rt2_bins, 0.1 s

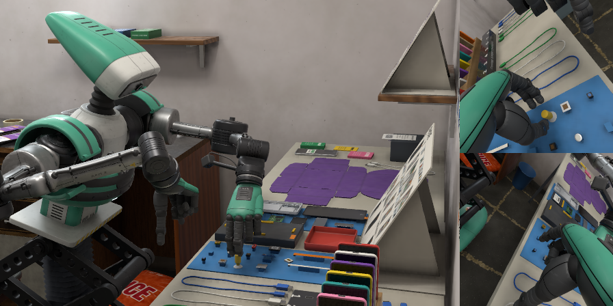R 404 -285 113, 0 1 -100, -1 100 1, 72, tips 15 -12 123, 15 105 124, 6 43 74, -10 40 67, -21 39 59. L 521 -194 48, 0 -1 -100, -8 100 -1, 26, tips 15 -26 124, 24 -68 126, 6 -67 125, -10 -40 66, -21 -39 60. Base. Camera 907 -1483 614, -29 92 -25, 96 29 -2

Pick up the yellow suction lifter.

0 128 128 128 128 128 128 64 128 128 128 128 128 128 128 128 128 128 128 128 128 128 128 128 128 124 128 128 128 186 128 128 128 128 128 128 128 128 128 128 128 128 128 128 128 128 128 128
